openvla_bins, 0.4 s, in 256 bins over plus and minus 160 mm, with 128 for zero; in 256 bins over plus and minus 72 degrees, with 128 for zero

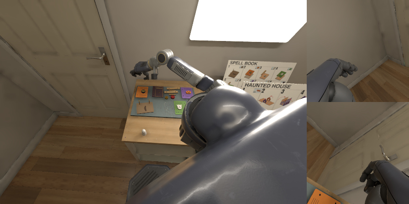R -89 -158 682, -16 37 91, -97 -24 -7, 30, tips 15 14 112, 16 75 107, 6 44 74, -10 40 66, -21 39 59. L -479 301 180, -14 31 94, 91 41 0, 96, tips 15 12 123, 21 -106 124, 4 -106 125, -13 -107 122, -28 -104 102. Base. Head -41 52. Camera 627, 0 -62 -79

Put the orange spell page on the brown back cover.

132 157 202 106 134 111 71 129 130 126 128 129 129 128 128 129 128 128 128 128 128 128 128 128 128 128 128 128 255 128 128 128 128 128 128 128 128 128 128 128 128 128 128 128 128 128 128 128 128
